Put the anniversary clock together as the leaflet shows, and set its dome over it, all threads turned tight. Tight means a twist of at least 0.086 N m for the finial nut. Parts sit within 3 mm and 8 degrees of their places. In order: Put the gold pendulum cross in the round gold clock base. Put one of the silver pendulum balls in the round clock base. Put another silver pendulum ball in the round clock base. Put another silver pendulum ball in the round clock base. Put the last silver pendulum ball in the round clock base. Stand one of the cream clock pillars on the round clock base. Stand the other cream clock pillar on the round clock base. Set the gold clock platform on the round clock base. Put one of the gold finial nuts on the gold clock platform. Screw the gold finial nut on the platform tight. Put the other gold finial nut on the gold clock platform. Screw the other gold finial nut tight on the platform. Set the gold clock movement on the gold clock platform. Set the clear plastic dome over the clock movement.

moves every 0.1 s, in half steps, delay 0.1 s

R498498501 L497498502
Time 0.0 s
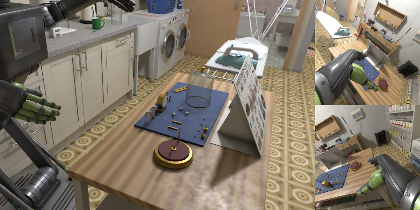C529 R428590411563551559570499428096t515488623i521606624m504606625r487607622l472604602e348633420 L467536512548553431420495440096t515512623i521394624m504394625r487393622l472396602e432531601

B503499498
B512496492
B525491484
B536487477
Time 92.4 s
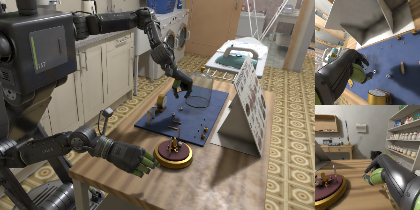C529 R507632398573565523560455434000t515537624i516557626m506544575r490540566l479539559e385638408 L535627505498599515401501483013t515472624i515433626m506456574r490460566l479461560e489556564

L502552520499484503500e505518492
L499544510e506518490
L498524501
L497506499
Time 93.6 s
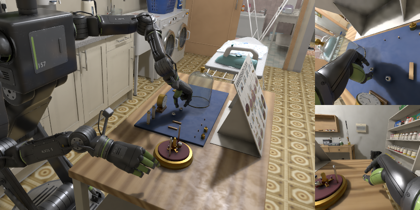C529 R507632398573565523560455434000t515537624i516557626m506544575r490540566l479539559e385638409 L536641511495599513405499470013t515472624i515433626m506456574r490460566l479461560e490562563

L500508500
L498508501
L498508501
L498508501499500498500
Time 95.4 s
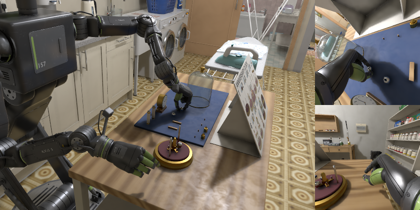C529 R507631398573565523560455434000t515537624i516557626m506544575r490540566l479539559e385638408 L537645511496599513405500470006t515468625i515437627m506456574r490460566l479461560e490564563

Lt500498499i501506498
Lt500493497i501509497m500500499r500500499l500500499
Lt501488496i502513496m500500497r500500497l500500497
Lt501486496i502513496
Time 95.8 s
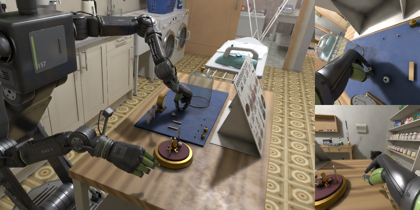C529 R507632398573565523560455434000t515537624i516557626m506544575r490540566l479539559e385638408 L537645511495599513405499470005t515468624i516440626m506456574r490460566l479461559e490564563

L497498499t501487496m500500497r500500497
Lm500500497r500500497l501499498
Lt501488497m500500497l501499498
Lt501489497m500500497r500500497l501499498
Lm500500497r500500497l500500498
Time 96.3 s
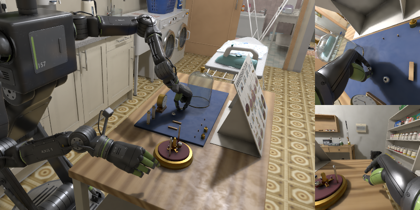C529 R507632398573565523560455434000t515537624i516557626m506544575r490540566l479539559e385638408 L537645511495599513405499470004t515467624i515440626m506456569r491460561l479460556e490564563

L497496499
L497480499t501488496m500500497r499499497l500500498
L498458497500502500500
L494434482500506500500
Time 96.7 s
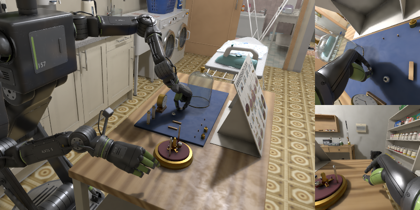C529 R507632398573565523560455434000t515537624i516557626m506544575r490540566l479539559e385638408 L537643511495599513405499470004t515467624i516441626m506456566r490460559l479460553e490563563

L489420465500512500500m500500497r500499499l500499498
L485422444500520500500e504462484
L482432427500526500500
L480444414500530500500m500499499r500499499
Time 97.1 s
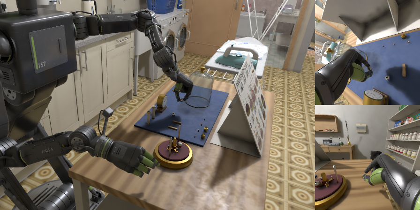C529 R507631398573565522560455434000t515537624i516557626m506544575r490540566l479539559e385638408 L535629503496599512402499479004t515467624i516441626m507456563r490458557l478459551e490557562

L476454409500532500500
L475462408500534500500e513480448
L477464407500534500500e513482443
L478470404500534500500e511484440
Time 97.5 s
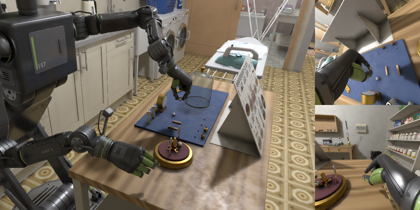C529 R507631398573565523560455434000t515537624i516557626m506544575r490540566l479539559e385638408 L531618484499599513400499503004t515467624i516441626m507455562r490458556l478458551e493552553

L477478407500534500500e508486439
L475478403500536500500
L477480402498536501500
L477488402498534501500
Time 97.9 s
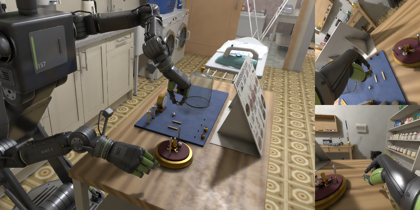C529 R507632398573565523560455434000t515537624i516557626m506544575r490540566l479539559e385638409 L526613463503599513404499529004t515467624i516441626m507455562r490458556l478458551e495549540

L477494402499532498500
L475504403499528498500e497506425
L476516405499526498500e495512424
L480538423498520501500e495524436
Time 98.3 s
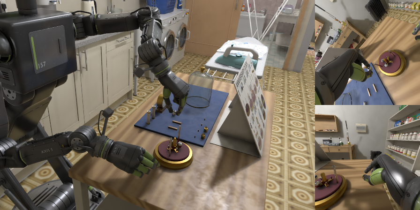C529 R507632398573565523560455434000t515537624i516557626m506544575r490540566l479539559e385638409 L522612441505599512414498551004t515467624i516441626m507455562r490458556l478458551e495550524

L485556444498514501500e495536449
L493556472
L498546492
L498526501
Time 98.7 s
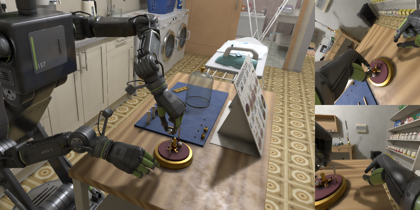C529 R507632397573564523560455434000t515537624i516557626m506544575r490540566l479539559e385638409 L518623428506599511420498560004t515467624i516441626m507455562r490458556l478458551e494556513

hold
hold
hold
hold
hold
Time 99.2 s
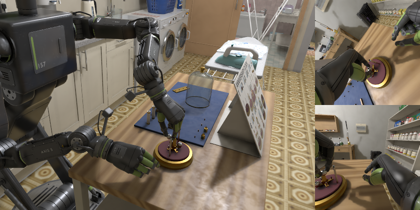C529 R506632398573564523560455434000t515537624i516557626m506544575r490540566l479539559e385638409 L518627428506599511420498560004t515467624i516441626m507455562r490458556l478458551e494558513

L500496504
hold
hold
hold
L498512501499500498500
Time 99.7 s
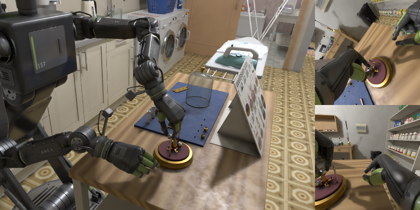C529 R507632398573564523560455434000t515537624i516557626m506544575r490540566l479539559e385638408 L519626428506599511420499560004t515467624i516441626m507455562r490458556l478458551e494558513

L498526501
L497532502
L499526503
L499516503
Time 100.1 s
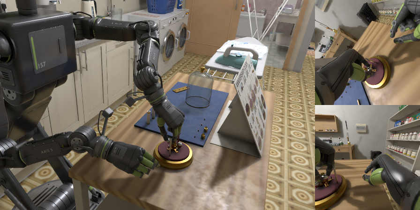C529 R507632398573564523560455434000t515537624i516557626m506544575r490540566l479539559e385638408 L518632428507599511420499560004t515467624i516441626m507455562r490458556l478458551e494561512

hold
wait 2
L498498501
L497502502
L497506502
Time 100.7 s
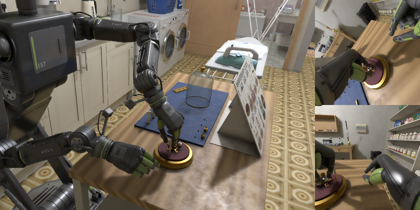C529 R506632398573564523560455434000t515537624i516557626m506544575r490540566l479539559e385638409 L519633428507599510420499560004t515467624i516441626m507455562r490458556l478458551e494562512

L499508503
L499508503
L498508501
L498504501
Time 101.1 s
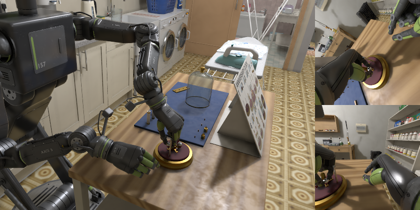C529 R507632398573564523560455434000t515537624i516557626m506544575r490540566l479539559e385638409 L518636428507599511420499560004t515467624i516441626m507455562r490458556l478458551e494564512

hold
L497498502
hold
hold
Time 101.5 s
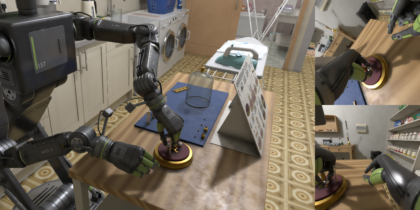C529 R507632398573564523560455434000t515537624i516557626m506544575r490540566l479539559e385638409 L518636428507599510420499560004t515467624i516441626m507455562r490458556l478458551e494564512

hold
Lt501491498i502509497
L498496501t500497499i500503499
Lt500501500i500499500
Lt500503500i499497500
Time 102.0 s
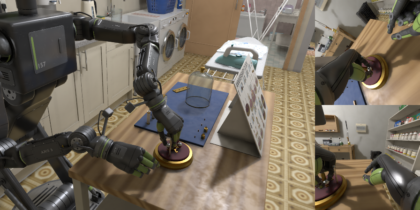C529 R507632398573564523560455434000t515537624i516557626m506544575r490540566l479539559e385638409 L518636428507599511420499560005t515467624i516440626m507455562r490458556l478458551e494564512

hold
hold
Lt500499500i500498500m500500502r500502503l500501501
L499488503t500503500i500495499m500503505r500502506l500502505
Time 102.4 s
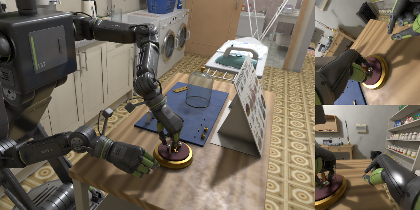C529 R506632398573564523560455434000t515537624i516557626m506544575r490540566l479539559e385638409 L518636428507599511420499560009t515470624i515438626m507455562r490458556l478458551e494564512

L499468503i500496499m500501506r500502506l500501504e500478500
L500442507500496500500m500501508r500500503l500500505
L501420521500492500500r500500502l501501504
L502416543498486501500m499500505r500500502l501501504
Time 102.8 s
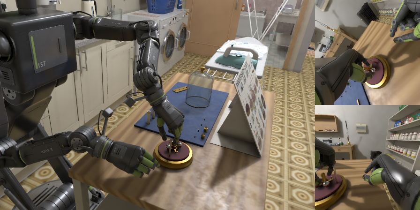C529 R507631398573564523560455434000t515537624i516557626m506544575r490540566l479539559e385638409 L518630429507599511419499559013t515472624i515433625m507456569r490460562l478460555e494560513

L506432573496478500500e506460561
L511458598496472500500i500501500m500500502r500500502e506472580
L512480611495468503500r500500502l500500501e504486589
L513494613495464503500m500500501e500494586
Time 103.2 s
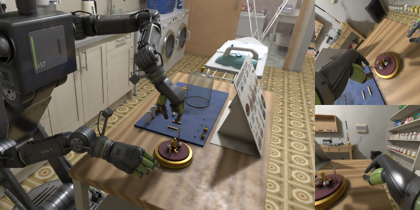C529 R506632398573564523560455434000t515537624i516557626m506544575r490540566l479539559e385638409 L520616443505599509411501546013t515473624i515433625m506457573r490460564l479461559e495551526

L512506611495462503500e496502579
L511516609495462503500e492510581
L511522609494464501500e488516582
L512528607494464501500e484518579
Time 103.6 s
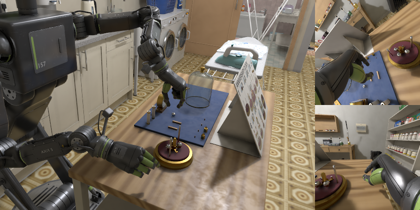C529 R507632398573564523560455434000t515537624i516557626m506544575r490540566l479539559e385638408 L523617467501600505402500520013t515473624i515434625m506457574r490460565l479461560e495552545

L511538605495466503500e481524574
L510550596497470502500e481526562
L506566578498476501500
L505572555498482501500
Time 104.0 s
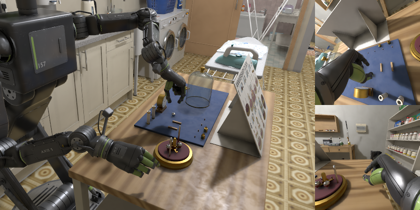C529 R507632398573564523560455434000t515537624i516557626m506544575r490540566l479539559e385638408 L526625489499600501400499495013t515473624i515434625m506457574r490460565l479461560e491556562

L503562528
L499544510
L496518500
L497502499
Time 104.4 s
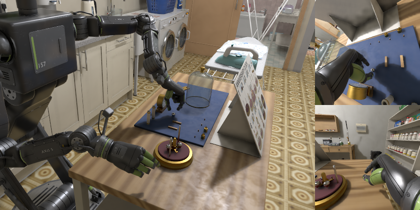C529 R507632398573565523560455434000t515537624i516557626m506544575r490540566l479539559e385638408 L527639497498600500401498487013t515473624i515434625m506457574r490460566l479461560e489563565

hold
hold
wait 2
L498498497
hold
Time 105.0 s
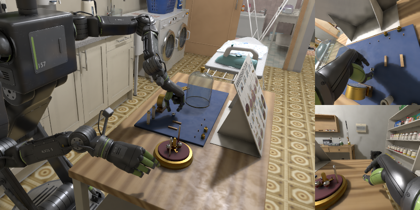C529 R507632398573565523560455434000t515537624i516557626m506544575r490540566l479539559e385638408 L527640497499600500401499487013t515473624i515434625m506457574r490460566l479461560e489563565

L496498498
hold
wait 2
L498500501
L498504501
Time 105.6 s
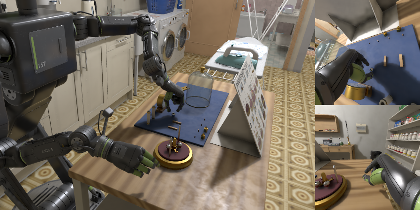C529 R507631398573565523560455434000t515537624i516557626m506544575r490540566l479539559e385638408 L527640497499600500401499487013t515473624i515434625m506457574r490460566l479461560e490564565

L501508502
L500508500
L498506501499500498500
L498508501
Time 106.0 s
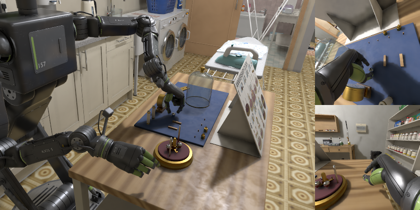C529 R507632398573565523560455434000t515537624i516557626m506544575r490540566l479539559e385638408 L527642497499600500401499487013t515473624i515434625m506457574r490460566l479461560e490565565

L497508499
L497508499
L497508499
L497508499
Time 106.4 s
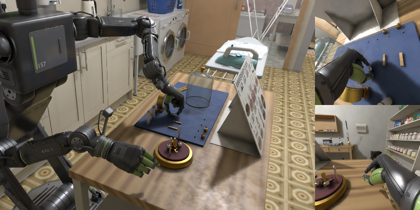C529 R507631398573565523560455434000t515537624i516557626m506544575r490540566l479539559e385638408 L527644497499600500401499487013t515473624i515434625m506457574r490460566l479461560e490566565

L497508499e503498494
L497498499e500502500
Le500504500
hold
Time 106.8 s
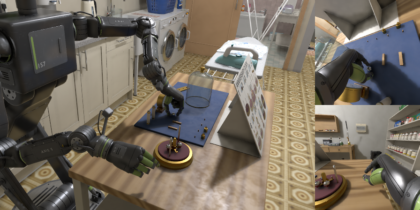C529 R506631398573564523560455434000t515537624i516557626m506544575r490540566l479539559e385638408 L527645497499600500401499487013t515473624i515434625m506457574r490460566l479461560e490566564

hold
L498498501
Lt500499500
Lt500497500i500501500
Lt500495500i500504500
hold
Lt500494500i500504500
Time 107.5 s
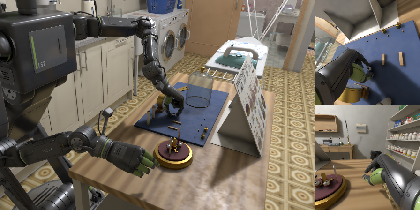C529 R507631398573565523560455434000t515537624i516557626m506544575r490540566l479539559e385638409 L527645497499600500401499487012t515472625i515435625m506457574r490460566l479461560e490566564

Lt500494500i500504500
Li500504500
Lt500493499i501505500
Lt500494498i500503499
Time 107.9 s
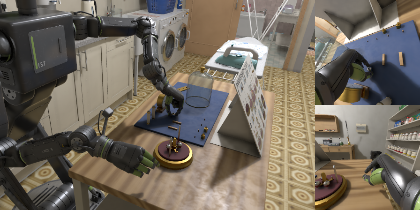C529 R507631398573564523560455434000t515537624i516557626m506544575r490540566l479539559e385638409 L527645497499600500401499487006t515469625i515439626m506457574r490460566l479461560e490566564

Lt500490497i501507498m500500498r500500499l500500498
Lt501487496i502511496m500500497r500500497l501500497
Lt501487496
Lt501487496i502512496m500500497r500500497l501499497
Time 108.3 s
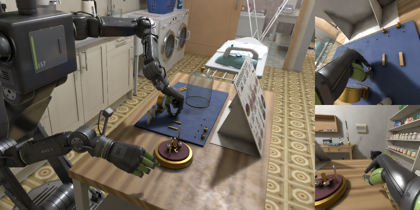C529 R507632398573565523560455434000t515537624i516557626m506544575r490540566l479539559e385638408 L527645497499600500401499487004t515467625i516440626m506456573r490460564l479461558e490566564

Lm500500497r500500497
Lm500500497l500500498
Lm500500497r500500497l500500498
hold
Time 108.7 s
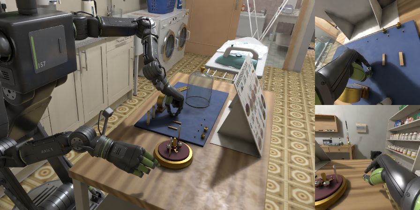C529 R507631398573564523560455434000t515537624i516557626m506544575r490540566l479539559e385638408 L527645497499600500401499487004t515467625i516440625m506456569r490460561l479460555e490566564

L497484499m500500497r500499497l500499498
L497464499
L499440487m500500497l500499498
L497422472500502500500m500500497r499499499
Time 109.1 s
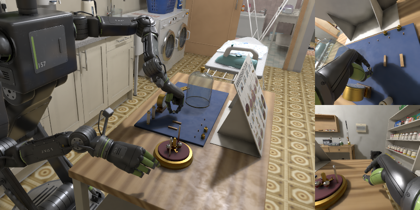C529 R507632398573565523560455434000t515537624i516557626m506544575r490540566l479539559e385638409 L527640497499600500401499487004t515467625i516440625m506456566r491459558l479459553e489565565

L495420449500504500500
L495428429500506500500e519466449
L497442416500506500500m500499499r500499499l500499499e522470431
L497452409500506500500e521476418
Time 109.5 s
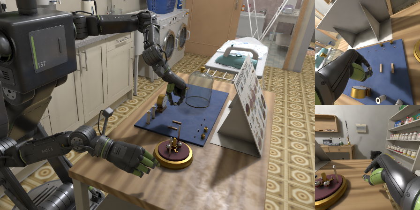C529 R507631398573565522560455434000t515537624i516557626m506544575r490540566l479539559e385638409 L527624485499600499400499490004t515467625i516440625m506456563r490459557l478459552e492558559

L495460405500506500500e517480415
L495466405500506500500
L496472403500508500500
L495478401500508500500
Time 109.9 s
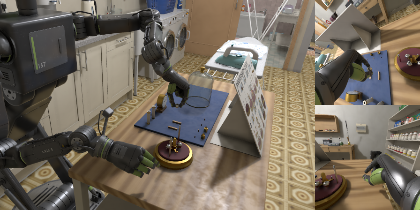C529 R507631398573564523560455434000t515537624i516557626m506544575r490540566l479539559e385638408 L526617464498600500400498495004t515467625i516440625m506455563r490458556l478458551e495554541

L495482401499506498500
L496488403499506498500e493500409
L497500402497506499500e487504408
L497512404497506499500e483516408
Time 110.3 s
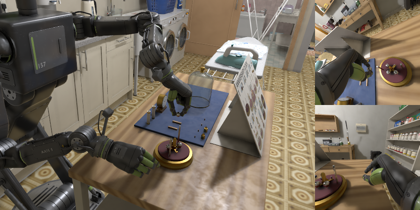C529 R507632398573565523560455434000t515537624i516557626m506544575r490540566l479539559e385638409 L526614442498600500400498500004t515467625i516440625m506455563r490458556l478458551e495554521

L496534419500504500500e480528414
L497554439500504500500
L499558468499502498500
L499550491
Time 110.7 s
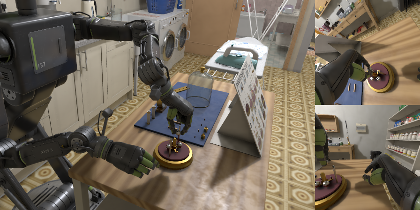C529 R506632397573564523560455434000t515537624i516557626m506544575r490540566l479539559e385638409 L525623426498600500400498503004t515467625i516440625m506455563r490458556l478458551e491559503

L499530503
hold
hold
hold
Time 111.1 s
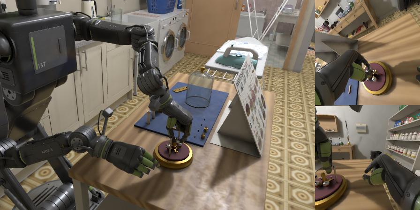C529 R506631398573564523560455434000t515537624i516557626m506544575r490540566l479539559e385638409 L525629425499600500400499503004t515467625i516440625m506455563r490458556l478458551e490563501

hold
hold
hold
L499498505
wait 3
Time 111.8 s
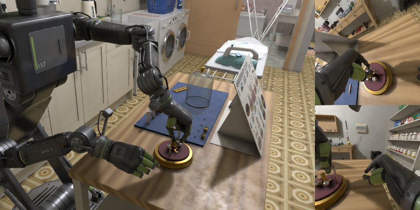C529 R506632398573564523560455434000t515537624i516557626m506544575r490540566l479539559e385638408 L525629426499600500400499503004t515467625i516440625m506455563r490458556l478458551e490563502

L500506500500504500500
L499516498500508500500
L498522501500506500500
L498520501500504500500
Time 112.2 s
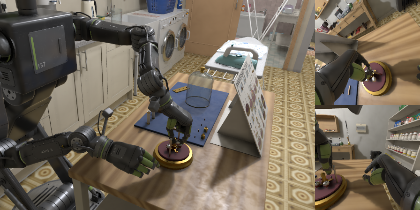C529 R506632398573564523560455434000t515537624i516557626m506544575r490540566l479539559e385638408 L525631425498600500400498506004t515467625i516440625m506455563r490458556l478458551e490565502

hold
L498500501
hold
hold
L498500504
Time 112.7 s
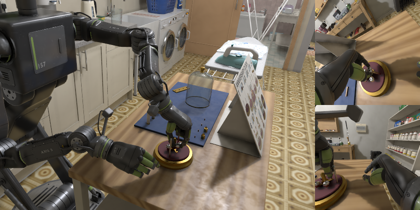C529 R506632398573564523560455434000t515537624i516557626m506544575r490540566l479539559e385638408 L525633425498600500400498507004t515467625i516440625m506455563r490458556l478458551e490566502

L498504504499500498500
L500508504
L499508503
L499508503
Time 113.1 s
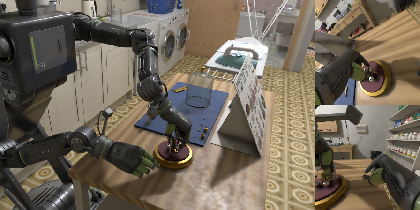C529 R506632398573564523560455434000t515537624i516557626m506544575r490540566l479539559e385638408 L525635425499600500400499507004t515467625i516440625m506455563r490458556l478458551e490567502

L499508503
L499506503
hold
hold
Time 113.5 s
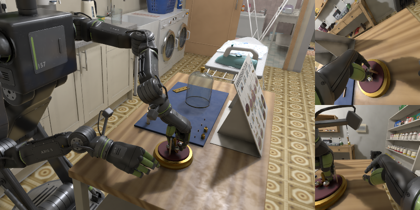C529 R507632398573564523560455434000t515537624i516557626m506544575r490540566l479539559e385638408 L526637425499600500400499507004t515467625i516440625m506455563r490458556l478458551e490568502

hold
L499496503t501494499i501506498
Lt500499500i500501500
Lt500502500i500498500
L498496501t500502500i500498500
hold
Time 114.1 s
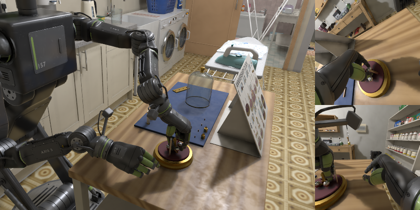C529 R506632398573564523560455434000t515537624i516557626m506544575r490540566l479539559e385638408 L526637425499600500400499507006t515468625i516439626m506455563r490458556l478458551e490568502

Lm500500502r500501501l500501501
L499494503t499504500i499496500r500503503
L499476503m500501507r500501506l501502505e501482497
L498454504500502500500m500501504r500501505l500501503
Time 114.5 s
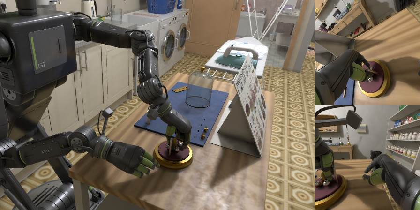C529 R506632398573564523560455434000t515537624i516557626m506544575r490540566l479539559e385638408 L526636425499600500400499507009t515470625i516437625m506455564r490459557l478459552e490568502

L494428513497508502500m500501507l501501506
L489416525491514505500m500500505r500500502
L482426543488522507500m500500505r500500502l501501504
L474448557486528508500r500500502l500500502e520472604
